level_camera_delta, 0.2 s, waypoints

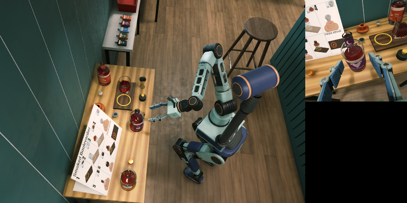R 95 1308 762, -80 60 9, 9 -2 100, 72. Base. Camera 2330, 6 84 54, 100 -7 0

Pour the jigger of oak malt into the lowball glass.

R497511552500508501500 B500499500
